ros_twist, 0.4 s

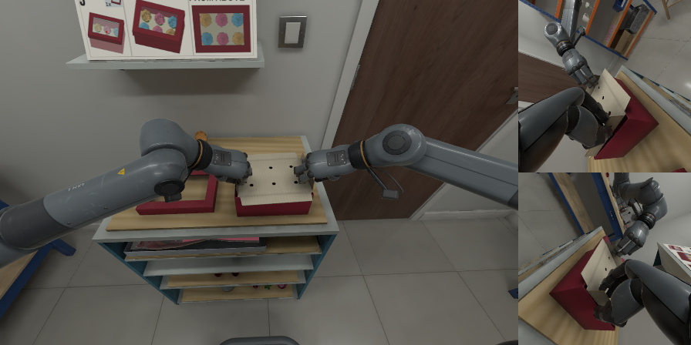R 499 -157 128, 47 10 -88, -1 99 11, 26, tips 17 25 124, 25 67 124, 6 68 124, -13 40 67. L 493 44 136, 44 -4 -90, -2 100 -6, 0, tips 17 -39 122, 24 -51 124, 6 -50 122, -14 -43 56. Base. Head -2 45. Camera 131 -3 523, 71 -2 -71, -3 -100 0

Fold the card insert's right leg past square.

right_twist: {linear: {x: 0.006, y: 0.000, z: 0.001}, angular: {x: 0.00, y: 0.00, z: 0.01}}
right_gripper: {position: 0.024}
right_thumb: {thumb_x: 0.000, thumb_y: 0.010, thumb_z: 0.000}
right_index: {index_x: 0.001, index_y: -0.003, index_z: 0.003}
right_middle: {middle_x: 0.000, middle_y: -0.007, middle_z: 0.001}
right_ring: {ring_x: 0.000, ring_y: 0.000, ring_z: 0.000}
left_twist: {linear: {x: 0.000, y: 0.000, z: 0.000}, angular: {x: 0.00, y: 0.00, z: 0.00}}
left_gripper: {position: 0.000}
left_thumb: {thumb_x: 0.000, thumb_y: 0.000, thumb_z: 0.000}
left_index: {index_x: 0.000, index_y: 0.000, index_z: 0.000}
left_middle: {middle_x: 0.000, middle_y: 0.000, middle_z: 0.000}
left_ring: {ring_x: 0.000, ring_y: 0.000, ring_z: 0.000}
cmd_vel: {linear: {x: 0.000, y: 0.000}, angular: {z: 0.000}}
head: {pan: 0.00, tilt: 0.00}
